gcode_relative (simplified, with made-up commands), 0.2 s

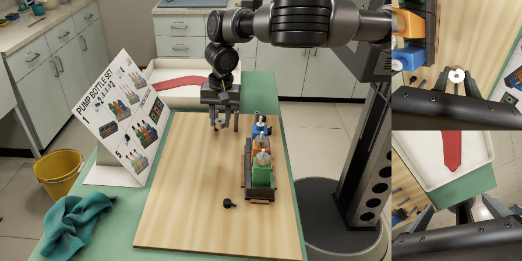R 420 -201 274, 0 0 -100, -31 -95 0, 110. L 545 236 137, 1 0 -100, 99 -16 1, 33. Camera 576 1007 668, 5 -81 -59, -100 -3 -4

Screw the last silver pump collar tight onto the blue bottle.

T2 G91 G1 X-33.7 Y3.4 Z21.1 A0.0 B-0.1 C22.9 S30.0
